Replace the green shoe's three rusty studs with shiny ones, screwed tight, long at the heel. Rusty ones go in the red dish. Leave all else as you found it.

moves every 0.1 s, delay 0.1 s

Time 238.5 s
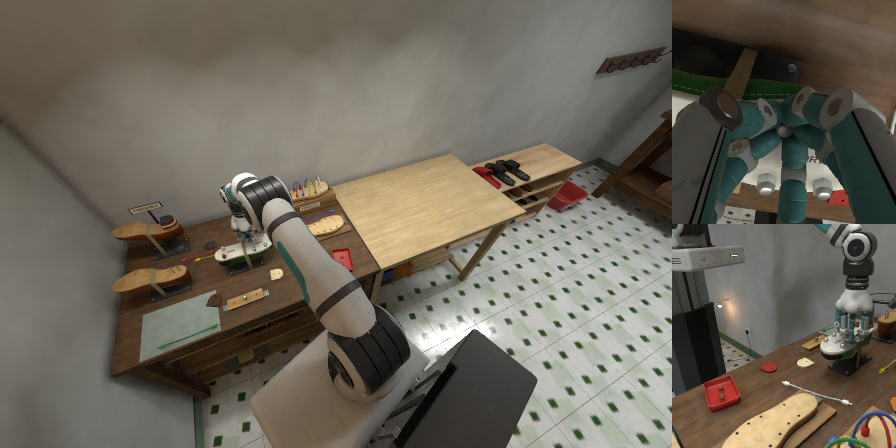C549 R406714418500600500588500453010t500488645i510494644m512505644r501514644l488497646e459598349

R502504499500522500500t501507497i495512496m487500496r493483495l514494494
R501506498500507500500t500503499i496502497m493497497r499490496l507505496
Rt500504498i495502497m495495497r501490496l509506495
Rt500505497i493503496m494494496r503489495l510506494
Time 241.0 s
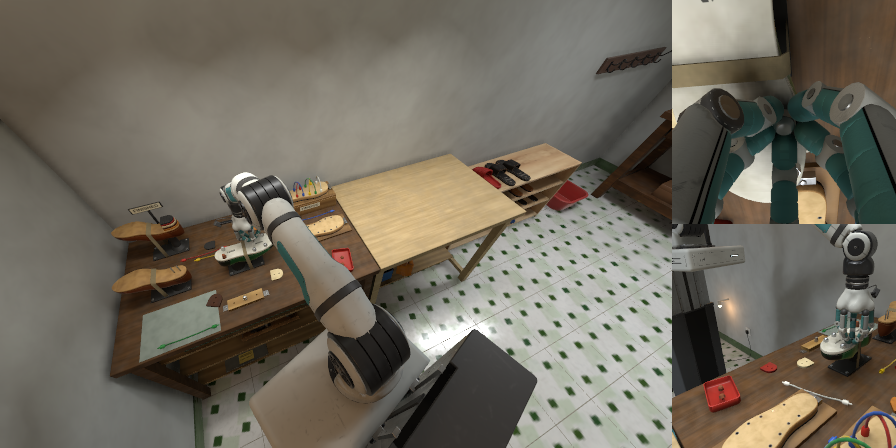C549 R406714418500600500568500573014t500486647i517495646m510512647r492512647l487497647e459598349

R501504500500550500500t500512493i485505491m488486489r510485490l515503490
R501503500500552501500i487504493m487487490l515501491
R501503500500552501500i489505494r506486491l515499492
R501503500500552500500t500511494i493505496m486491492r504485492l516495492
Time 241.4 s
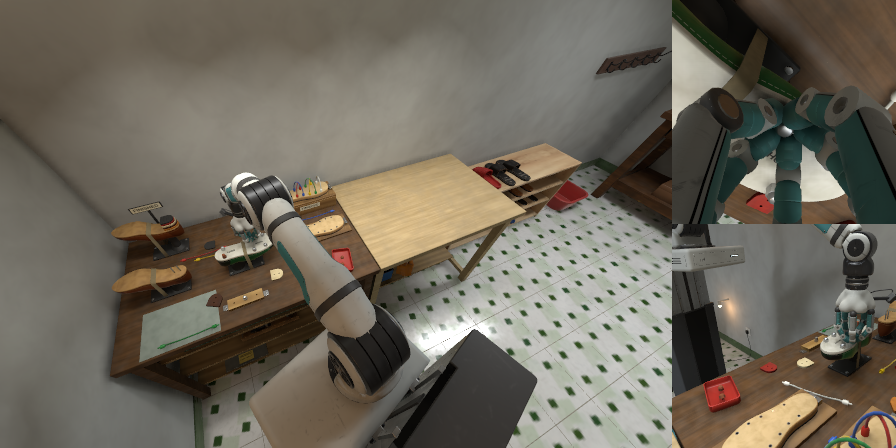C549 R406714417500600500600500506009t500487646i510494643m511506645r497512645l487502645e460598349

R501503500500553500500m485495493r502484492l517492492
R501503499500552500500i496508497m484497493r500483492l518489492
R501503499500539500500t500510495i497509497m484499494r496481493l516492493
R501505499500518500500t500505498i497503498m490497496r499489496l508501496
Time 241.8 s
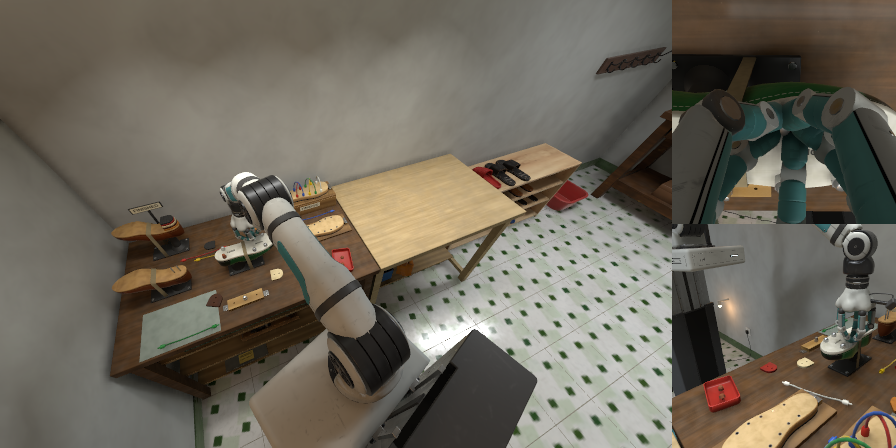C549 R406713418500600500580500440006t500490645i509495643m510505644r499511644l489497645e459598349

R501507499t500506497m491496496r501490495l510502495
Rt500507496i495503497m492494495r502489494l511503494
R501507499t500508495i494504496m491493494r504489493l512503493
Rt500506496i496504497m493496495r502491495l509502494
R501506499499501500500t500497499i504501500m498503499r496499499l499499498
R501504499t500489501i512498503m504511502r491508502l490495501
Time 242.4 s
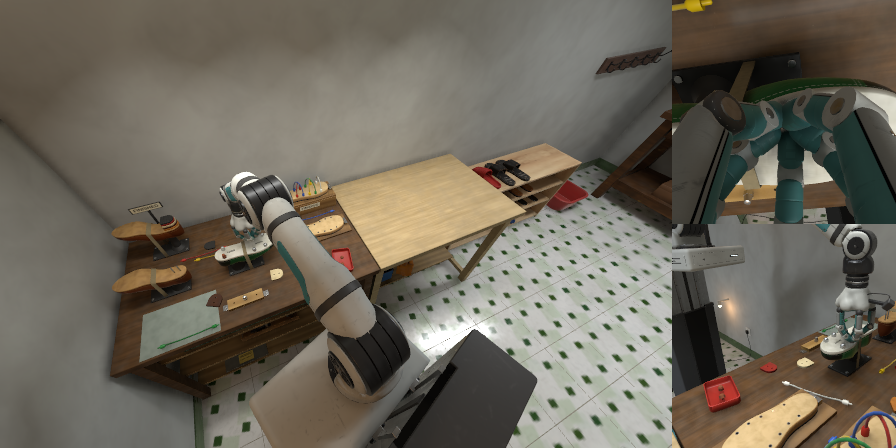C549 R406713418500600500578500437006t500489645i510495643m509506644r498511644l490498645e459598349

R501502499t500487502i513498504m506513503r489510503l487494502
R501495499m507515504r489509503l485494504
R502484499m504508502r494504501l492497502
R502484499t500498500m501503501l497499501
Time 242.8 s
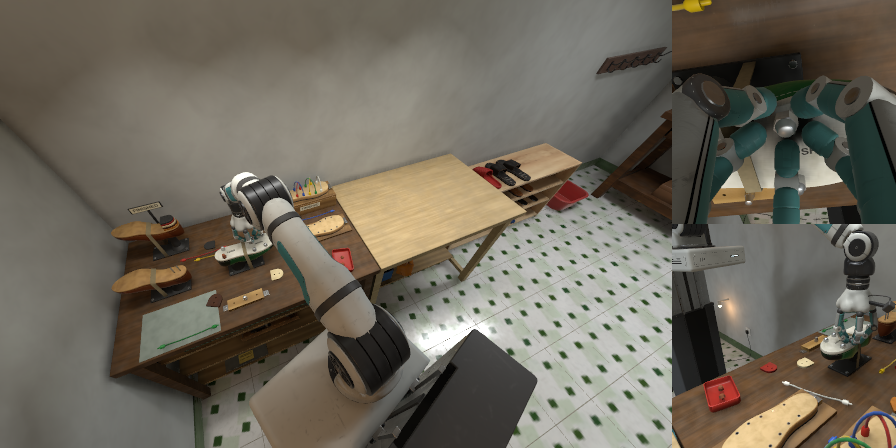C549 R406712417500600500577500437032t500476647i522493646m515520646r487520647l477492646e460596348

hold
Rm499499500l501501500
R501499500
hold
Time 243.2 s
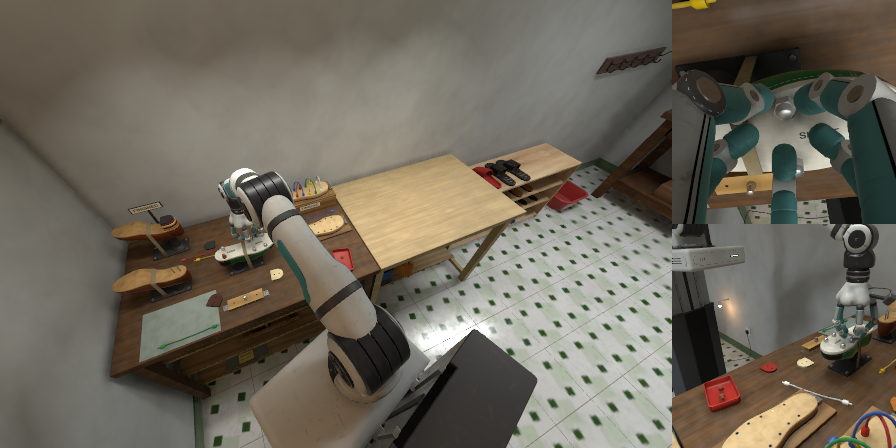C549 R406710417500600500577500437034t500475647i523493646m515521647r485520646l476492647e460595348

hold
R500489498t500502500i499500500m499498500r501498500l502500500
R497479495501499500500t500505500i496501500m497496500r503496500l505501500
R488476484501497500500
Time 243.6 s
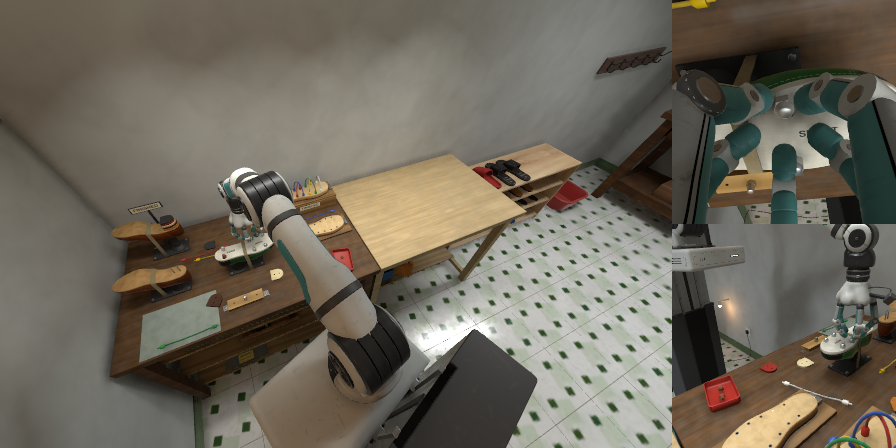C549 R406706417500600500577500437032t500476647i523493646m514520647r486520647l477493647e461591346

R478480473500494500500t500503499i496501499m497496498r502497499l504501498
R471489467500492500500t500506497i491503496m494492495r505492496l510503495
R469496465500492500500t500501500i499500500m500499500r500499500l500501500
R472499469500493500500t500499501
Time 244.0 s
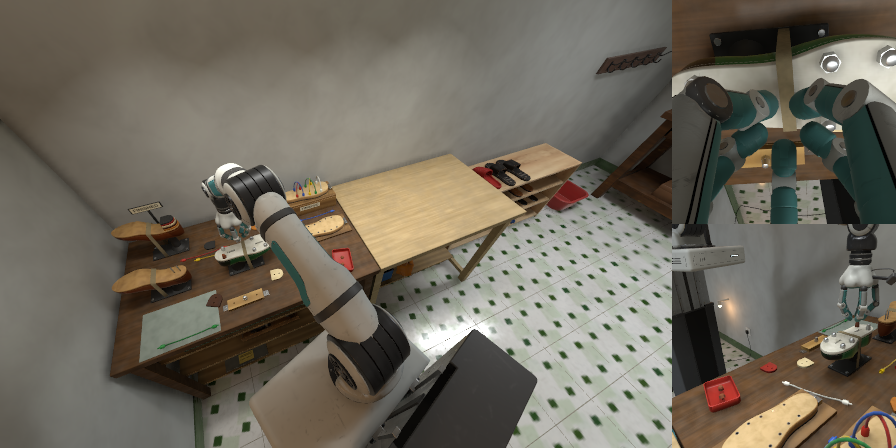C549 R395700405500600501583500444018t500482645i516495645m509513644r490514645l485495644e455586339

R477500473499494500500r498503502l496499503
R483500479499495500500m501502501l498499501
R489499485500497500500
R495499492
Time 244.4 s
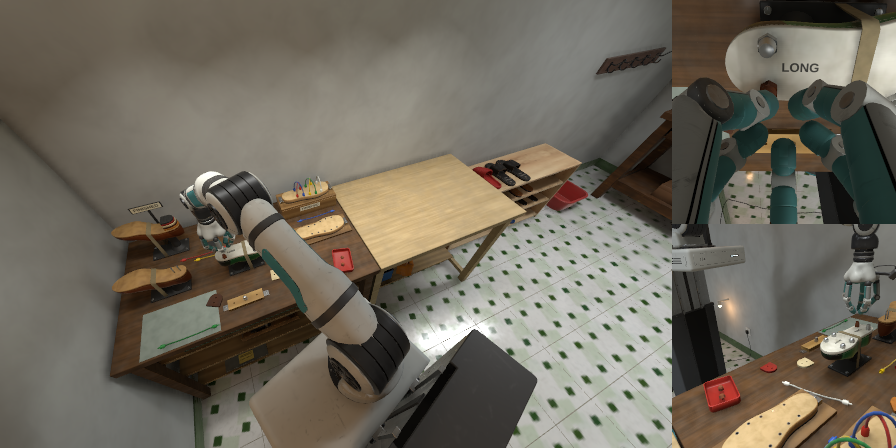C549 R385700394500600500588500452023t500480646i518494646m511515646r488516646l481494647e451586335

hold
hold
hold
hold
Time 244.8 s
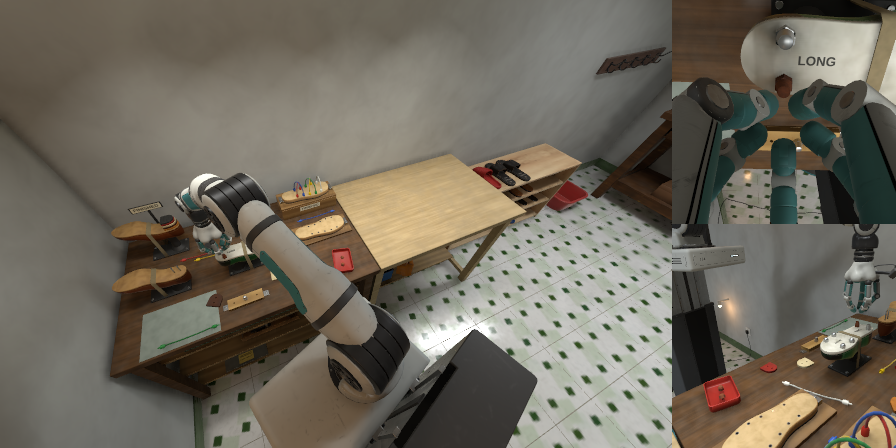C549 R384700393500600500588500452023t500480646i518494646m511516646r488516646l481494646e451586335

R501508500t500501500
R501517501t500505498i493503497m495494497r505494497l508502497
R501521501t500501500i500500501m499499500r501499500l501500500
R501520501t500503499i496501498m497496498r503496498l504501498
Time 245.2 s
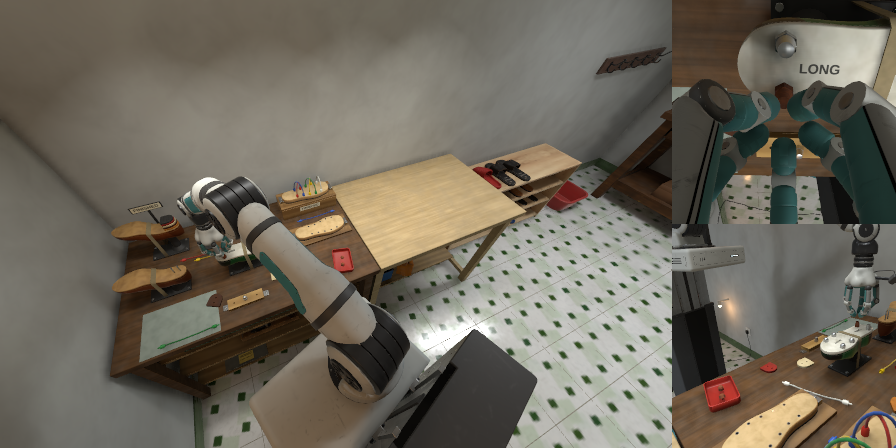C549 R384706393501600500588500452016t500483645i515495645m509513645r490513645l485495645e450591336

R502517500t500509495i488504493m493489493r508490493l512504493
R502513500500500501500t500501501i499500501m500500501r500500501l501500501
R501507500t500501502i501500503m500500503r500501503l499500503
R502504500500499500500i507498504m504505504r496506504l493498504
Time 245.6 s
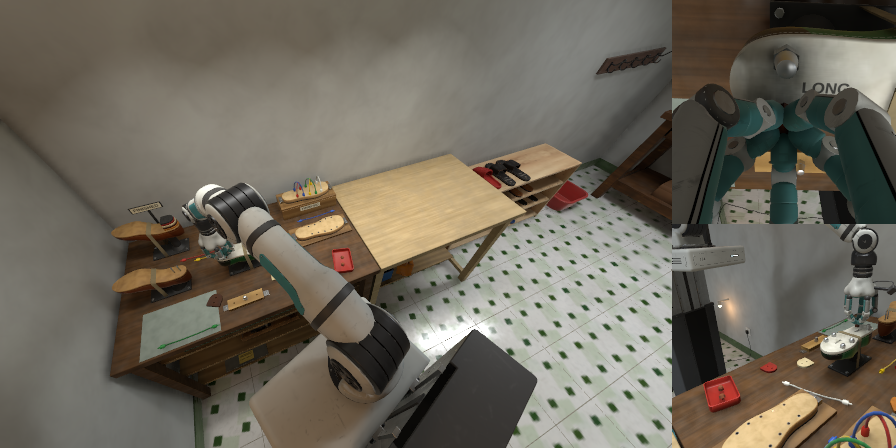C549 R384712394500600500588500452012t500485646i513496645m508511645r492511645l487496645e449594337

R501503500t500503501
R501500500500496500500t500505500m502503500
R502499499500478500500t500505500
R502499499500459500500t500506495i489504494m493490494r507491494l511503494
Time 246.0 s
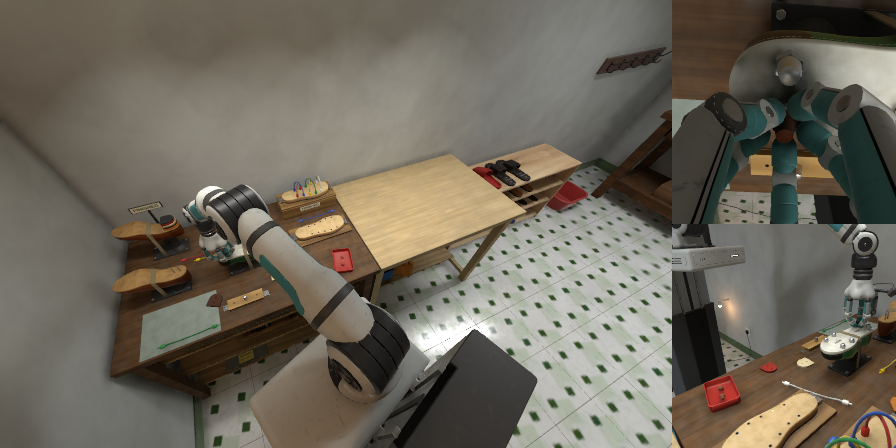C549 R384713394500600500594500466015t500488647i517494647m510514647r490515647l483495647e449595337

R502499499500451500500t500514490i478507487m486481487r513481487l522507487
R503500498499449500500t500510493i484505491m490486491r509487491l515505491
R502499499499449500500i490503494m493490493r508490493l510505494
R502500499500449500500t500510494i490502494m495489494r510491493l510507494
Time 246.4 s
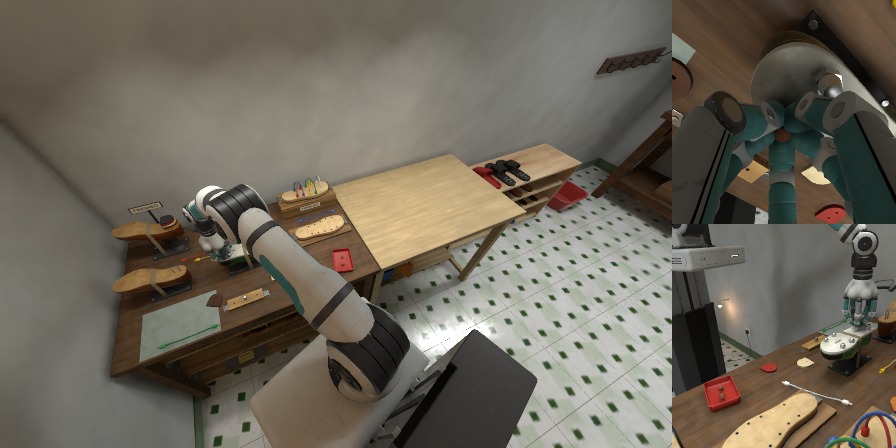C549 R384713394500600500591500541008t500489646i510498643m504510644r490509645l489494644e449595337

R503500499500449500500t500511493i489501493m497487493r512491492l511509492
R503500499500449500500t500512493i488500493m497485492r515492491l511511492
R502500500500449500500t500512492i485498491m497483490r516493491l511512491
R502500500500449500500t500513491i484497490m497482489r517493490l512512490
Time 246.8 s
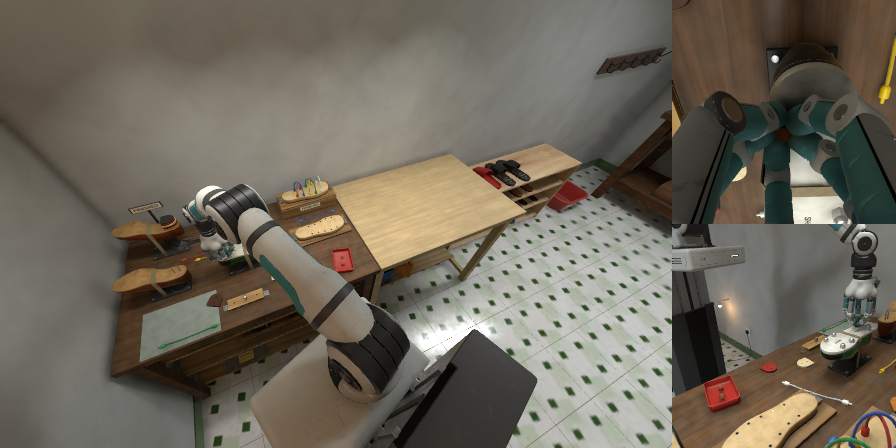C549 R384713393500600500537500593007t500489645i510500643m504511644r489507644l489494644e449595337

R502500500500449500500t500514491i483497489m496481488r517492489l513512489
R502500501500449500500i481499488m493481487r516490489l515511489
R501500501500449500500t500515491i480501487r515488488l515510489
R501500501500449500500t500516489i479504485m489482485r514486487l517508488
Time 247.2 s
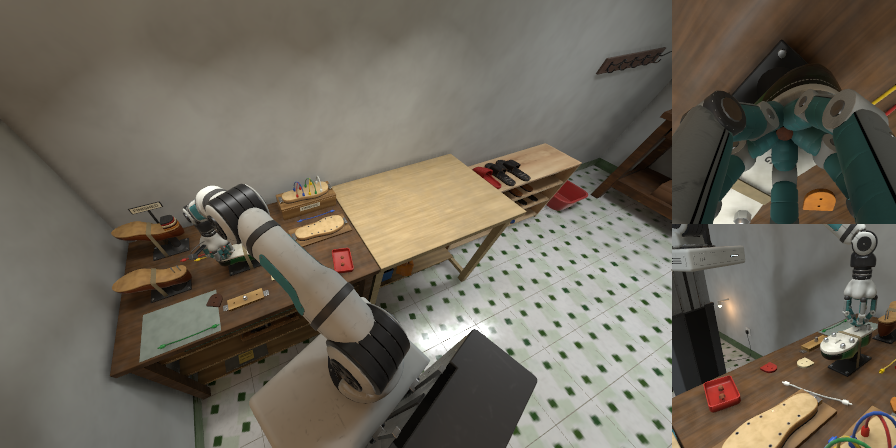C549 R384713394500600500460500592007t500489645i510495644m508508644r494510644l489497644e449595337

R501500501500449500500t500517489i478505484m487481484r514485486l518508487
R501500501500450500500i477505483l519508486
R501500500500450500500t500518488i476506482m486480482r515484485
R501500500500449500500
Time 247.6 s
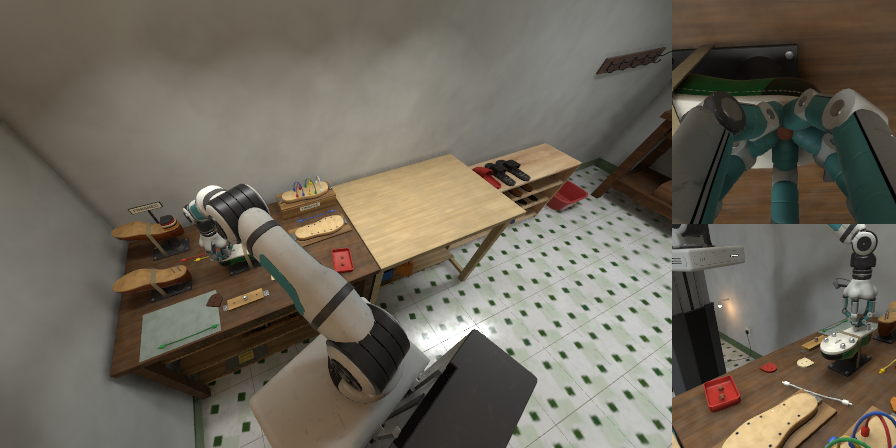C549 R384713394500600500408500538006t500489645i510496644m508508644r494510644l490497644e449595337

R501500500500449500500
R501500500501449500500l519507486
R501500500501449500500
R501500500500449500500
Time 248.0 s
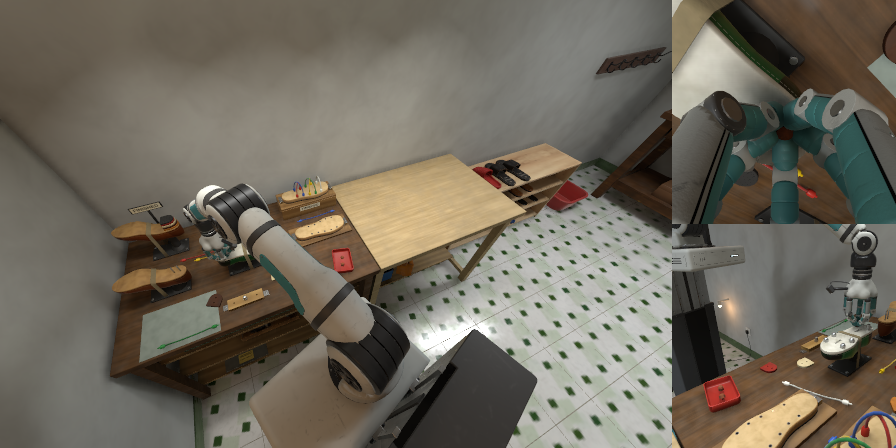C549 R384713394500600500408500462006t500489645i510496644m508508644r494510644l490496644e449595337

R501500500500449500500
R501500500501450500500
R501500500501450500500i476506481m485480482r514484485l519506486
R501500499500449500500
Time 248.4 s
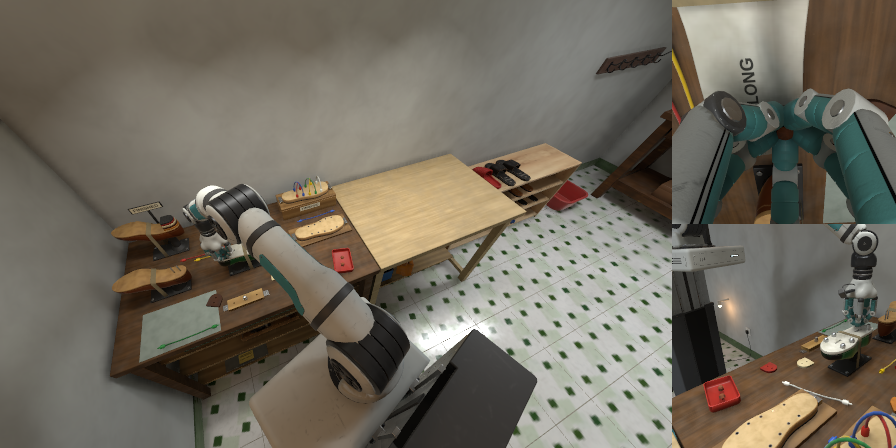C549 R384713394500600500461500408006t500489645i510496644m508508644r494510644l490496644e449595337

R501501499500449500500
R501501500500449501500
R501500500500449501500
R502501500500454500500
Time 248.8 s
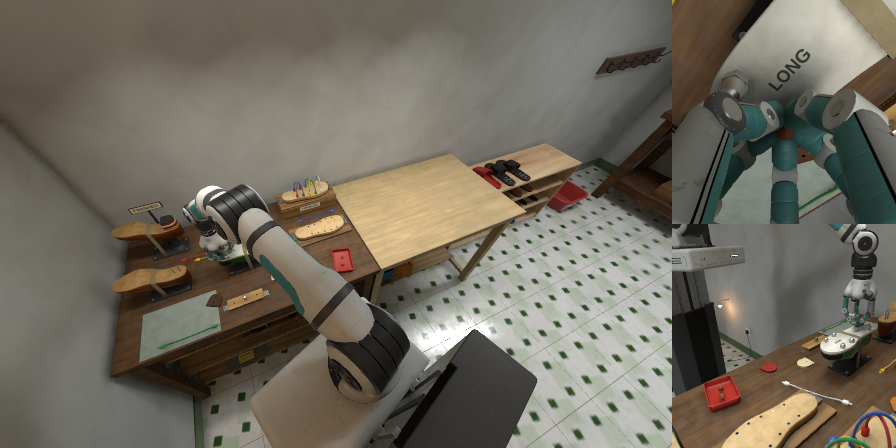C549 R384713394500600500537500407006t500489645i510496644m508508644r494510644l490496644e449595337

R502501499500473500500t501517489i475506481r514484486l519505487
hold
R502501500500499501500
Rt501518489i475507480
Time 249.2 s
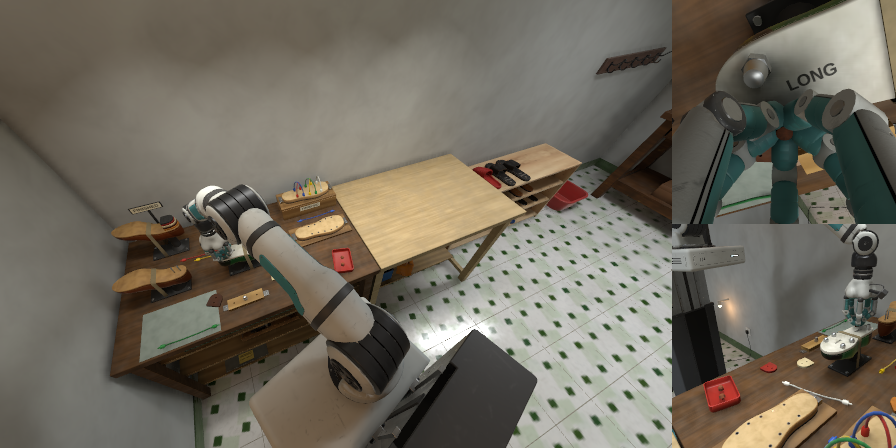C549 R384713394500600500559500419006t500489645i510496644m508508644r494510644l490496644e449595337

Rt501517489
Rt501513492i481505487m489485488r510489491l514503491
R502500499t500504498i494501497m497495497r503496498l504501498
R502499499500501500500t500499500i500499500m500501500r500501500l499500500
R502498500500502500500i501500500m500501500
R501498500500506500500t500500499m500500499r500501499
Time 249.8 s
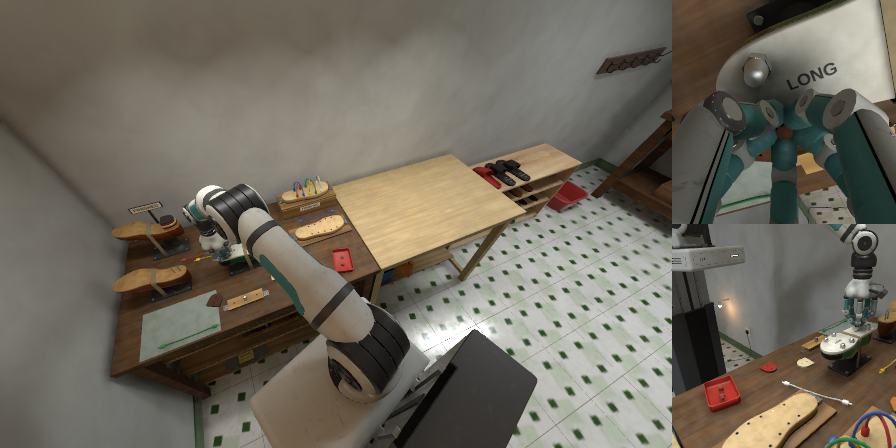C549 R384713394500600500558500419010t500487646i512495644m509509645r492511645l488495645e449595337

R501498500500524500500t500500499i500500499m500500499l500500499
R502498500500543501500t500499499i501500499m501501499r499501499l499499499
R502498500500550501500
R501498500500550500500
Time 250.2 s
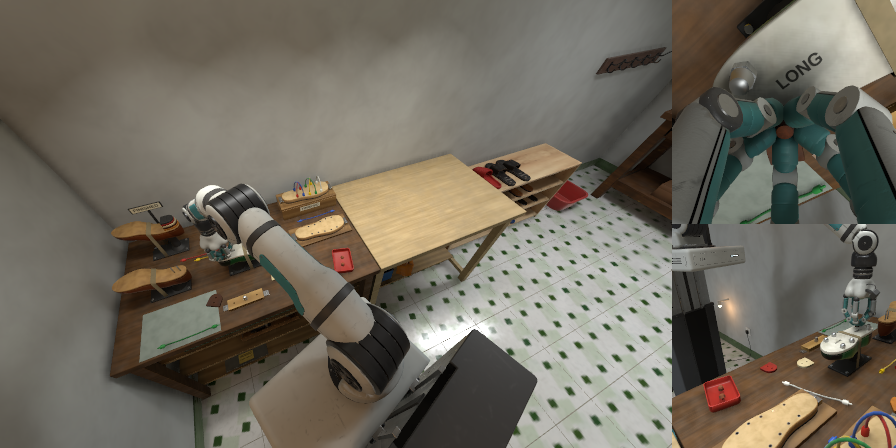C549 R384712394500600500517500401012t500486645i513495644m510510644r492512644l487495644e449594337

R501499500500551500500t500498501i500500501m500500501r500500501l499500501
R501499499500551500500t500497501i502500502m500502502r499501502l498500502
R502499499500551500500
R502499500500550500500i502500501m500502501r499501501l498500501
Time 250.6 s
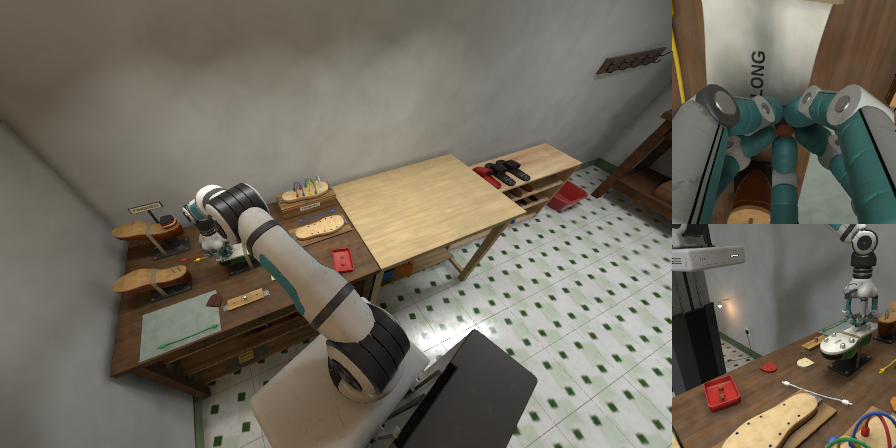C549 R384712393500600500443500418015t500484646i514495645m510512645r491513645l485495645e449594337

R501499500500550500500t500499500i502499501m500502501r499501501l498500501
R501499500500551500500i502499501
R501499500500551500500
R502499500500551500500i501500501
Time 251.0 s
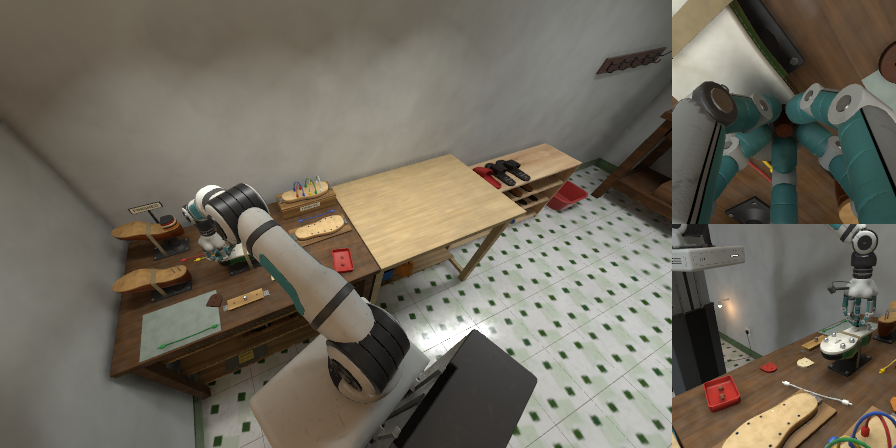C549 R384712393500600500402500482018t500483646i516495646m510514646r490514646l483495646e449594337

R502499500500550501500t500499501
R502499500500550501500
R501499500500551500500
R501499500500551500500
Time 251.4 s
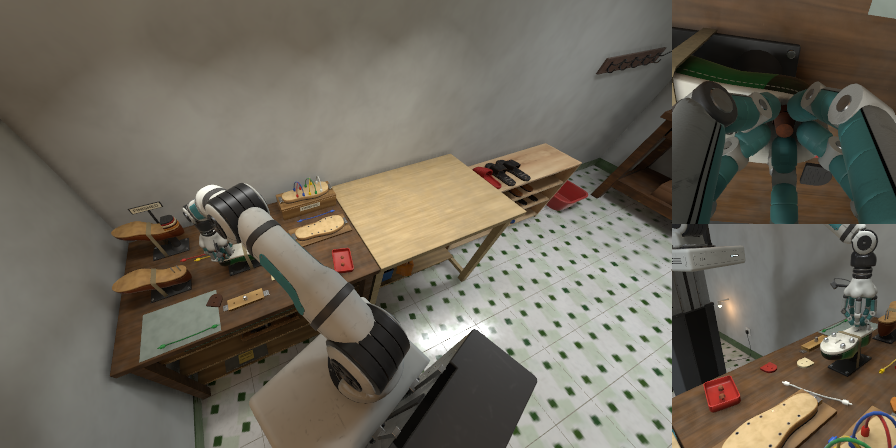C549 R384712394500600500417500556019t500482647i517495647m510514647r490514646l483495646e449594337

R501499499500551500500
R502498500500551501500
R502498500500550501500
R502499500500550500500
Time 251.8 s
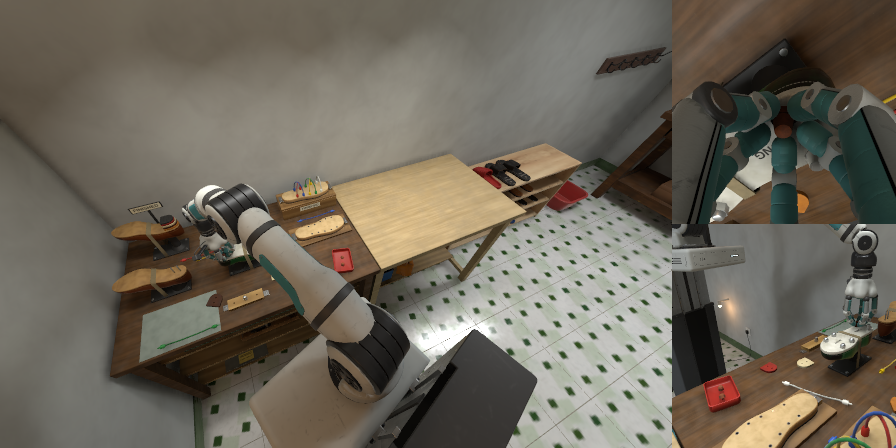C549 R384712394500600500481500598019t500482647i517495647m510514647r490514646l483495646e449594337

R501500500500551500500
R501499500500551500500
R501498500500550501500
R502499499500550501500
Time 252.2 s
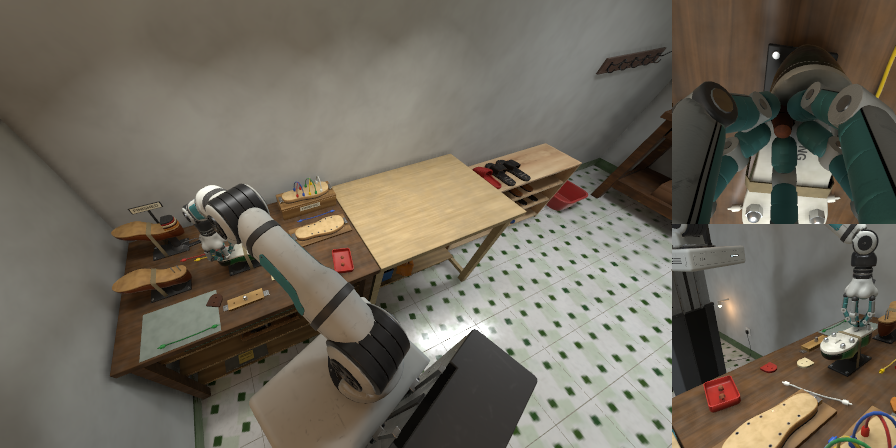C549 R384712394500600500555500583019t500482647i517495647m510514647r490514646l483495646e449594337

R502499499500551500500
R501499500500551500500
R501499500500551500500
R502499500500551500500
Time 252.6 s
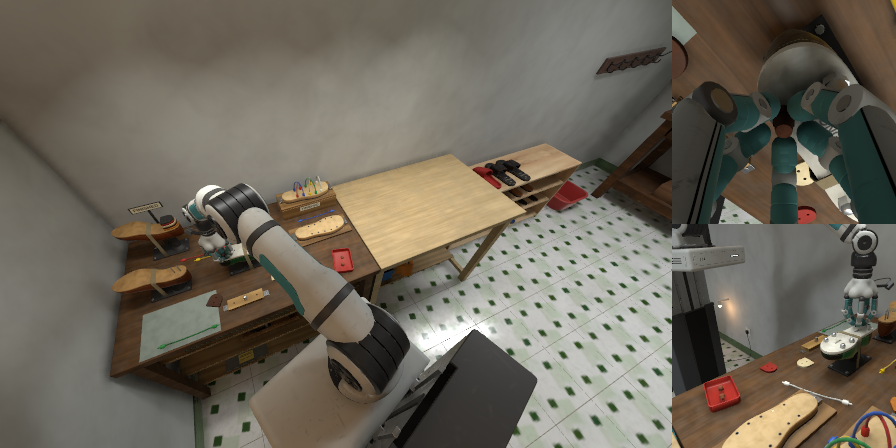C549 R384713393500600500598500521019t500482647i517495647m510514647r490514646l483495646e449594337

R502499500500550500500
R502499500500544501500t500503500i498501500m499498500r501498500l501500501
R501499500500525501500t500506500i495502500m497496500r503496500l504501501
R501500500500507500500
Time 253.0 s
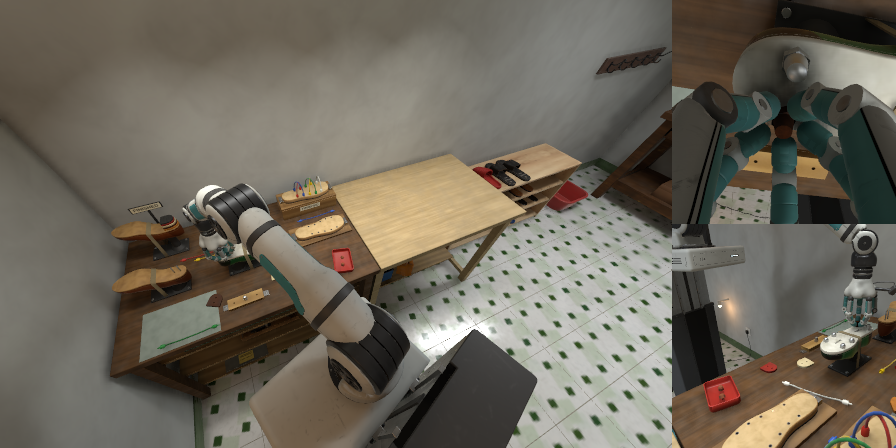C549 R384713393500600500589500454017t500483647i516495647m510513647r490513647l483495647e449594337

R501501499t500506500i495502500m497496500r503496500l506502500
R501501499500492500500i495502500m497496500r500499500l506502500
R502501500500473500500t500503498i497501498m498498498r501497498l503501498
R502502500500456500500t500506496i492502495m495493495r505493495l508503495
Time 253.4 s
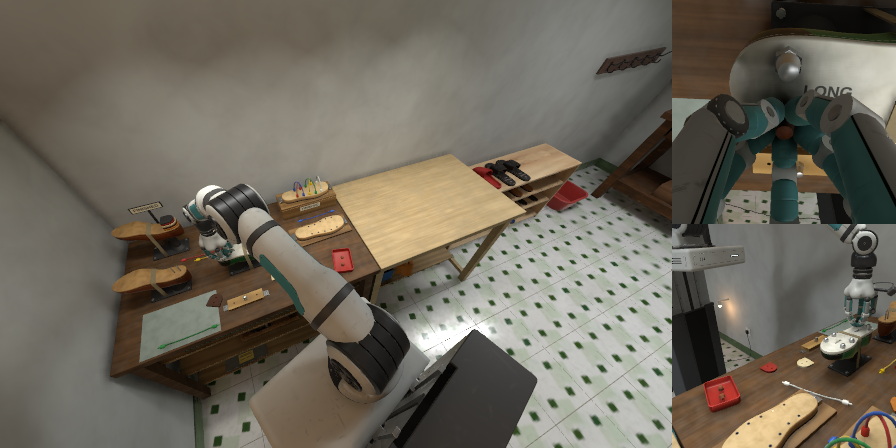C549 R384713394500600500592500461010t500488648i512497648m508511648r492511647l487496648e449595337

R502502499500450500500t500509494i488503492m493488491r509489492l513504491
R502501499500449500500t500510494i487503491m492487491r510488491l515505490
R502501500500448500500i487503492l514505491
R502500500500448500500r509489492l513506492
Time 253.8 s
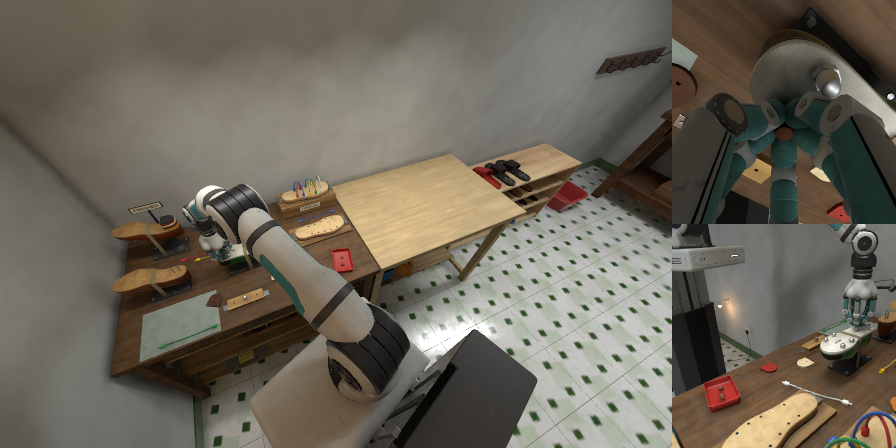C549 R384713394500600500594500534008t500489647i511497646m507510646r492510646l488496647e449595337

R502500500500448500500
R502501500500448500500
R502500500500448500500
R502500500500449500500
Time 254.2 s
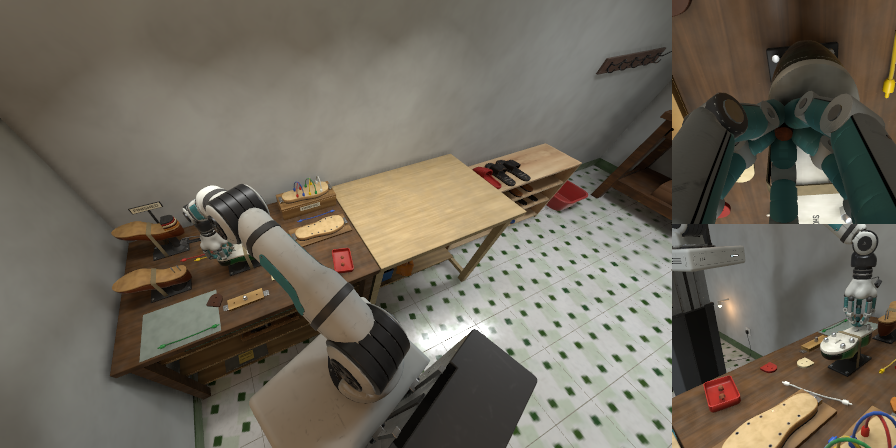C549 R384713394500600500542500591008t500489647i511497646m507510646r493510646l488496647e449595337

R502501500500449500500
R502501500500448500500
R502501501500448500500
R501501501500449500500
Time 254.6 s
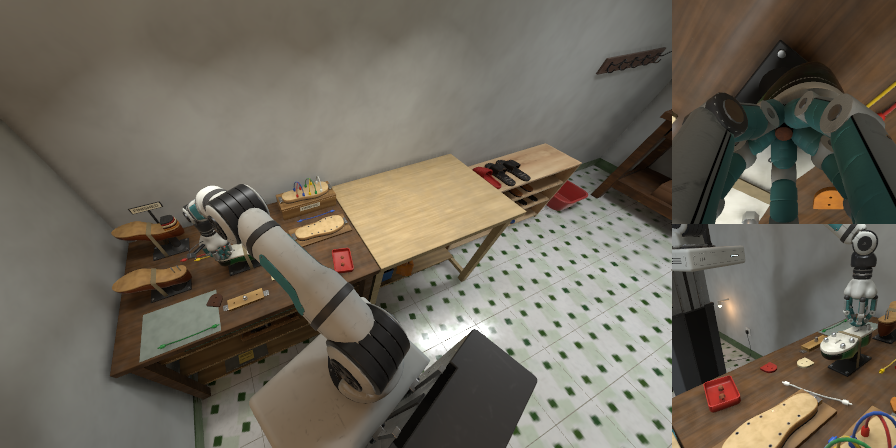C549 R384713394500600500466500594008t500489647i511497646m507510646r493510646l488496646e449595337

R501501500500449501500l512507492
R501501500500448501500
R501501501500448500500
R501501501500448500500
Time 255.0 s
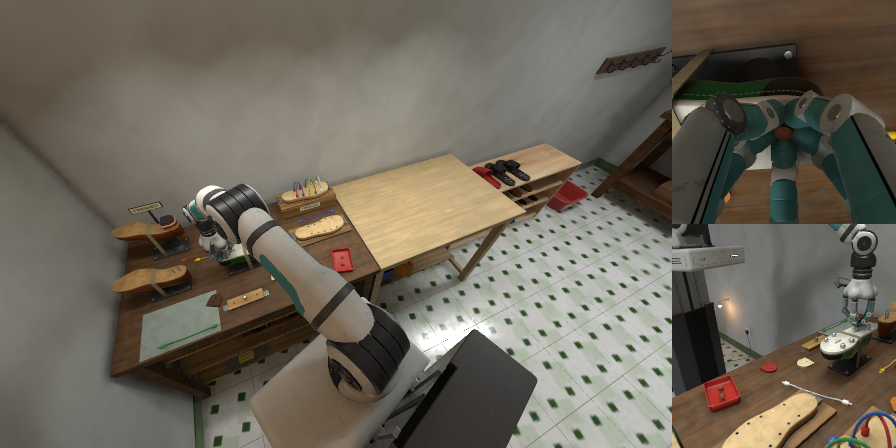C549 R384713394500600500410500544008t500488647i511497646m507510646r493510646l488496646e448595337

R501501500500449500500
R501501500500449500500
R501501500500448501500
R501501500500448501500
